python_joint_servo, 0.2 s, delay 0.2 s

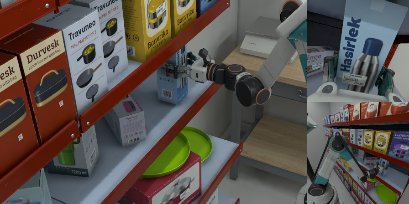R joints 28 30 152 -89 -29 -91, 715 -232 161, 100 1 0, 1 -100 0, 84. Torso joints 322. Camera -84 1085 1021, 47 -69 -56, -85 -53 -6
arm.servo_j([0.497, 0.523, 2.651, -1.557, -0.504, -1.583])
arm.gripper.move(0.084)
torso.move(0.322)

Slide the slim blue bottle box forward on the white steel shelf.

arm.servo_j([0.499, 0.529, 2.686, -1.558, -0.507, -1.583])
arm.gripper.move(0.083)
